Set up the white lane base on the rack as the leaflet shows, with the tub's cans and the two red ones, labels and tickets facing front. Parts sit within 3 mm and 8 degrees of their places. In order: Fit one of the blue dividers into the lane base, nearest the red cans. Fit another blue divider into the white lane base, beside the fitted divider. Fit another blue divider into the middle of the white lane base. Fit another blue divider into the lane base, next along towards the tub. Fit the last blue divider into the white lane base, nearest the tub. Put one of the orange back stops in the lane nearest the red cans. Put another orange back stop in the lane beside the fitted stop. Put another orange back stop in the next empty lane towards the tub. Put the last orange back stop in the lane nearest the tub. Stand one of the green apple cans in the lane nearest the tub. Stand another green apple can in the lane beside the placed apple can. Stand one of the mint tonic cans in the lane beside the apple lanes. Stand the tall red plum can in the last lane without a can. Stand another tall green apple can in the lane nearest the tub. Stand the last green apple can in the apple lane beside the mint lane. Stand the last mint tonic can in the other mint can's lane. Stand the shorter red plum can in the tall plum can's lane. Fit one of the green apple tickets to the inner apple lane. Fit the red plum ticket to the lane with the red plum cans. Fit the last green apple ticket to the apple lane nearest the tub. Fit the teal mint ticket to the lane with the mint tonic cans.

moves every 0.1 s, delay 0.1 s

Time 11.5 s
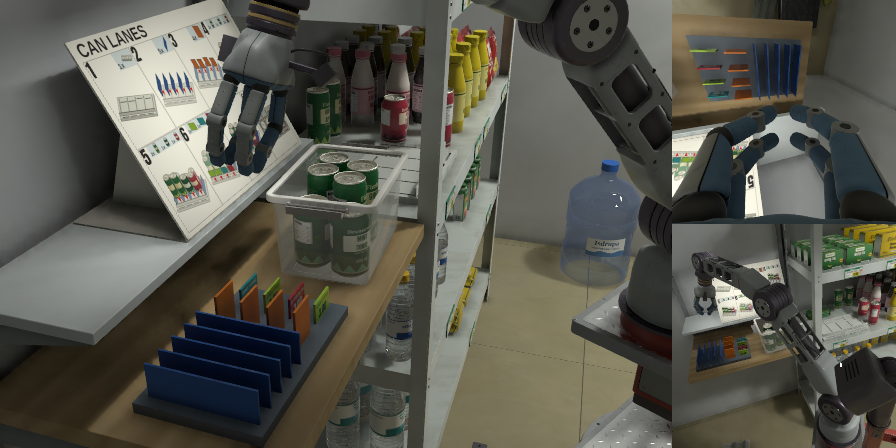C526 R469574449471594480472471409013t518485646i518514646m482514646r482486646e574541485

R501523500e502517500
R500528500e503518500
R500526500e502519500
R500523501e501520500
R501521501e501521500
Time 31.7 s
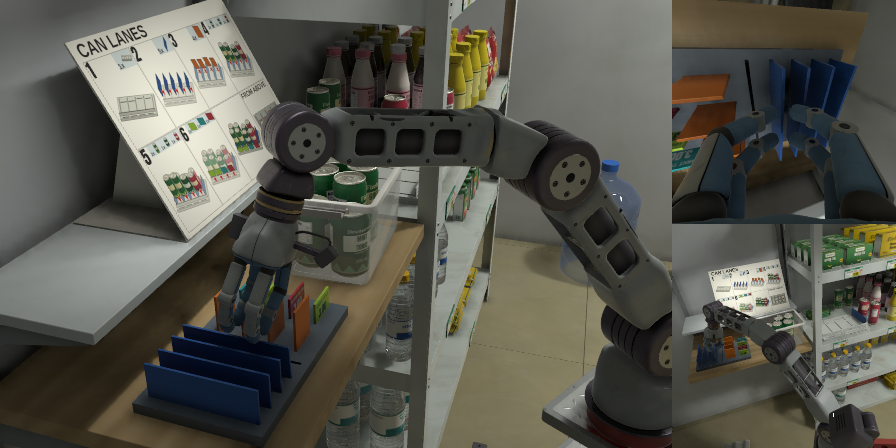C526 R468627443471593480471471409013t518485646i518514646m482514646r482485646e573591485

R498509501
R498512501
R498512501
R498512501
R498512501
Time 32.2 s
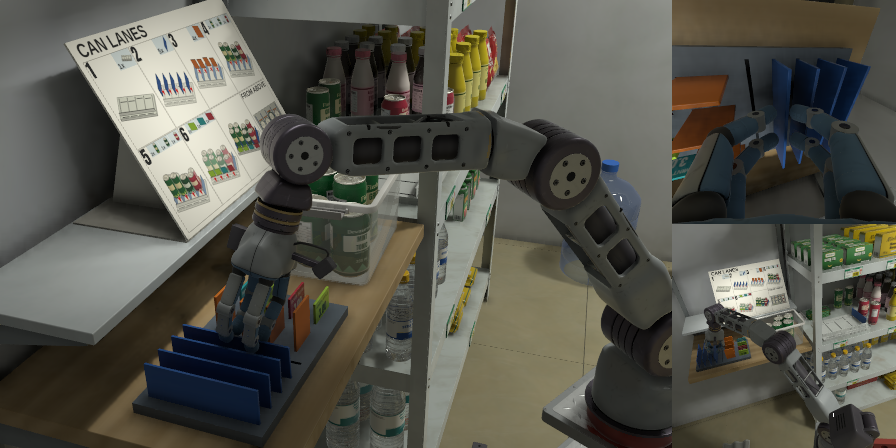C526 R467633443471594480471471409013t518485646i518514646m482514646r482485646e574591485

R498508501
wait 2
Rt500502500i500499500m500499500r500501500
Rt500505500i500495500m500495500r500505500
hold
Rt500505500i500495500m500495500r500505500
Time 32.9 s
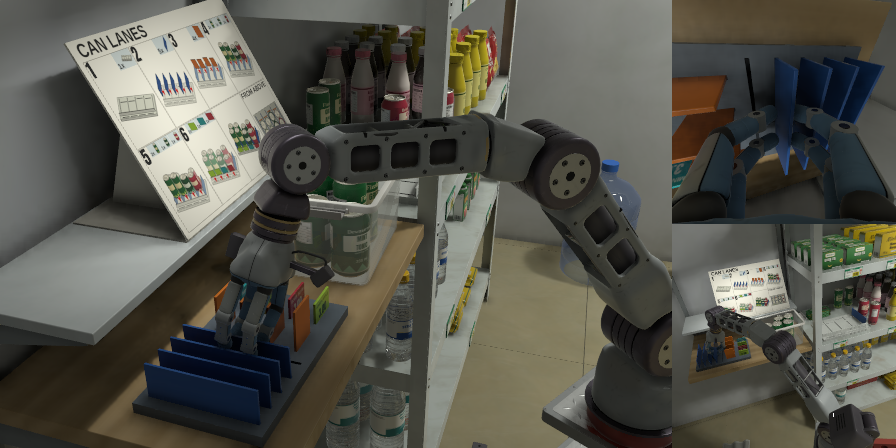C526 R467635443471593480471471409008t518488647i518512647m482512647r482487647e573591485

Rt500505500i500495500m500495500r500505500
Rt500505500i500495500m500495500r500505500
Rt500501499i500498499m500498499r500502499
Rt500507496i500489494m500489494r500510495
Rt500513493i500480489m500480489r500519490
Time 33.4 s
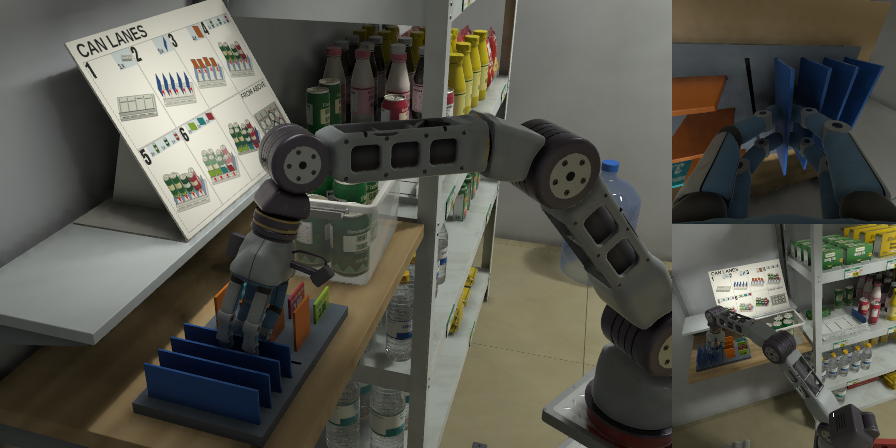C526 R467635443471593480471472409002t518491647i518509648m482509648r482491647e573591485

Rt500517491i500476486m500476486r500524486
R500499500i500477488m500478488r500523487
R500494500
R500489500m500478488r500522488
R500486499
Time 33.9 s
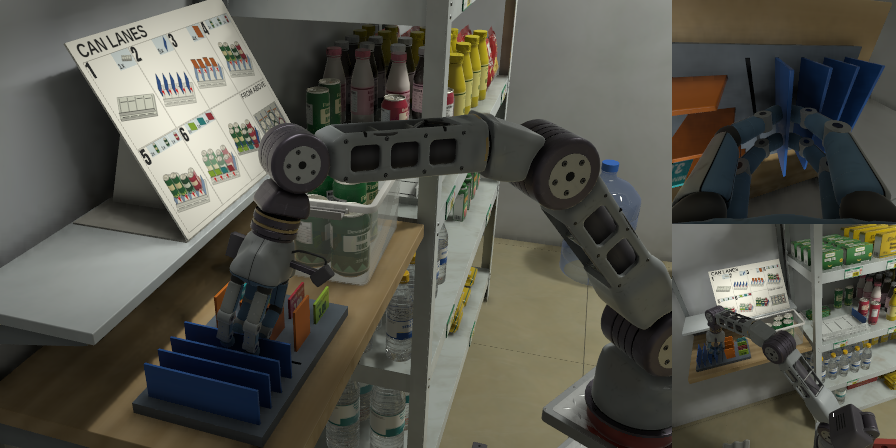C526 R467633444471594480471472409000t518493646i518507646m482507646r482492646e573591485

R500487499
R500492500
R500496501
hold
hold
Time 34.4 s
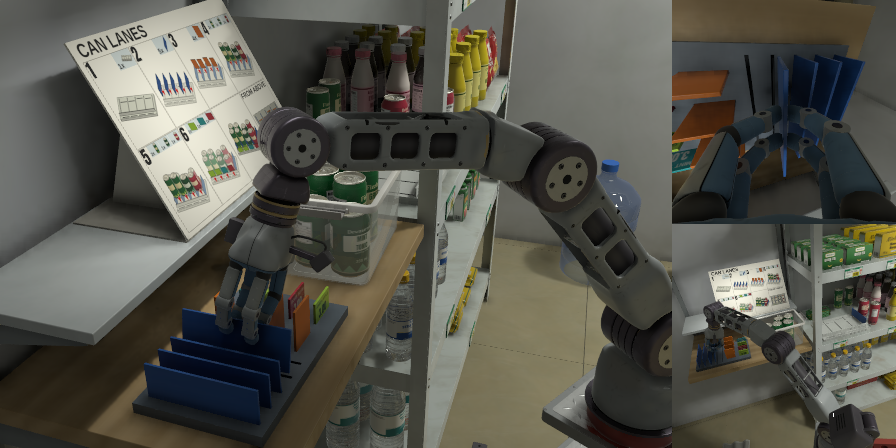C526 R467629443471594480471472409000t518493646i518507646m482507645r482492646e572592485

hold
R509490500498499499500
R521481501497497498500
R539474501495495497500
R551478499493493496500
R561480501491493495500
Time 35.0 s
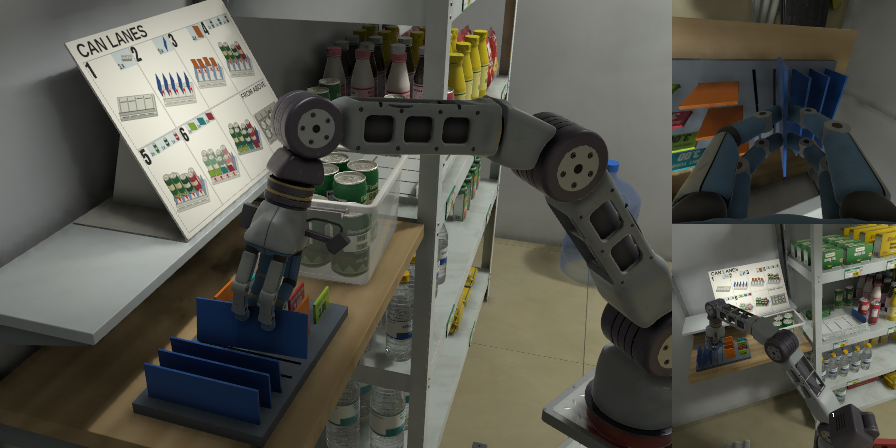C526 R475623443474593476474469409000t518493646i518507646m482507645r482492646e578588487

R562486506491492494500
R562490515492493494500
R560494522492494495500
R556496532493496496500
R551498541494497496500
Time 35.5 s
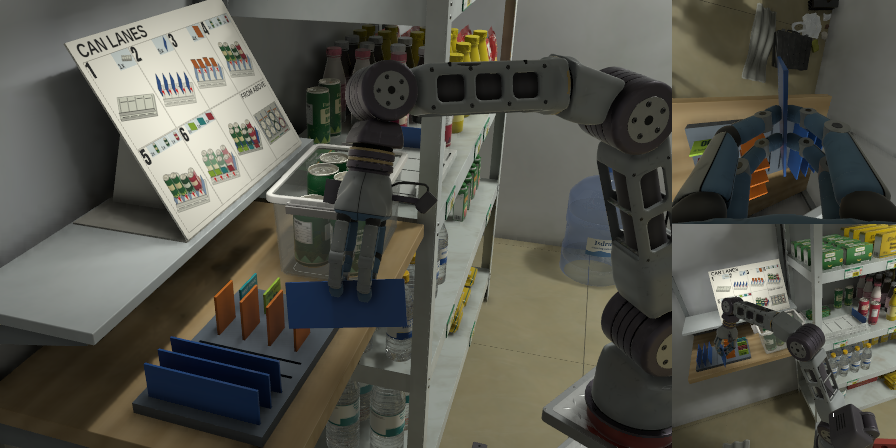C526 R508617449485590458482456412000t518493646i518507646m482507645r482492646e611573500

R545499548496498497500
R541499552496499497500
R538500554497500498500
R536501556497501498500
R535501556498501498500
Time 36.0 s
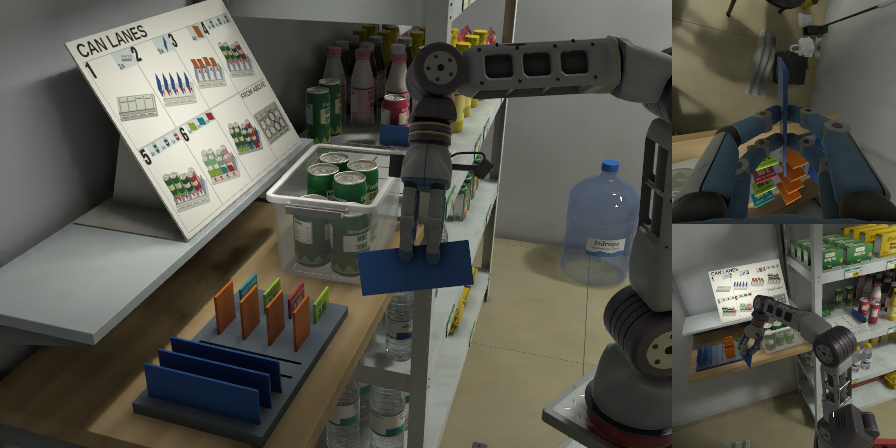C526 R531616473489586451482450416000t518493646i518507646m482507645r482492646e633570506

R534501557498501498500
R534502557499501499500
R534502557499501499500
R534503557498502499500
R533503558498502499500
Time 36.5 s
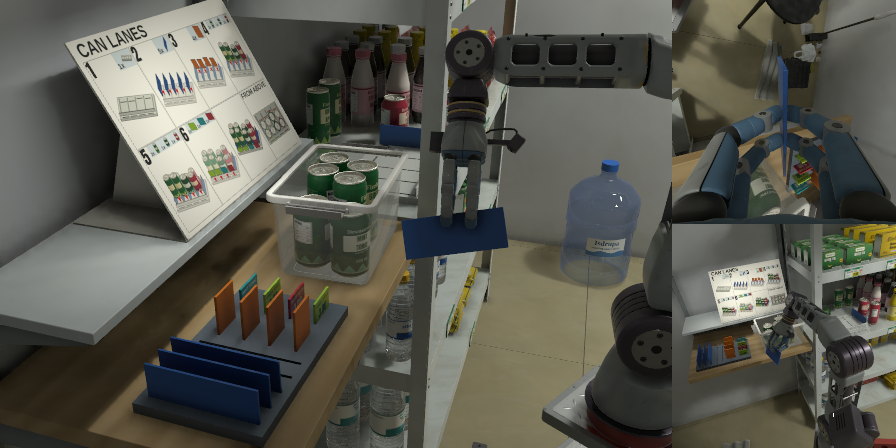C526 R549617500489584447479446418000t518493646i518507646m482507645r482492646e644570501

R533503558498502499500
R533503559499502499500
R533503559499502500500
R532504559499502500500
R530504560498503500500i500478488m500479489
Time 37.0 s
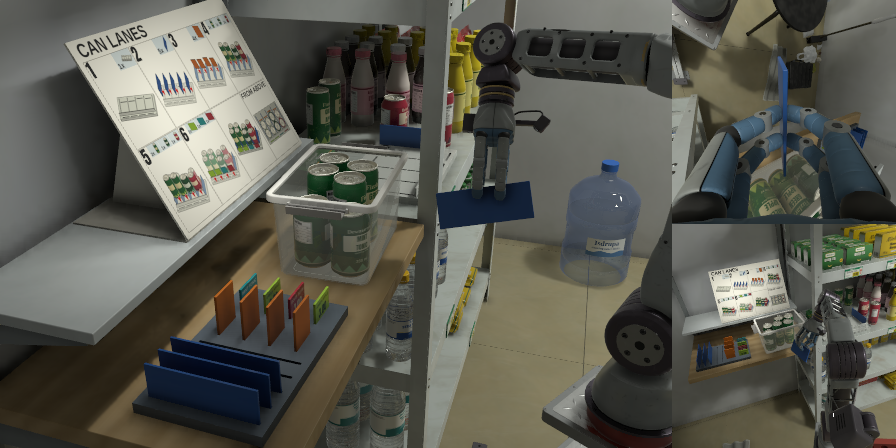C526 R566618528486582444476442422000t518493646i518507646m482507645r482492646e641570499

R528504561498503500500
R524504564498503501500
R517505565499503502500
R504505566498503503500
R492506565498502504500
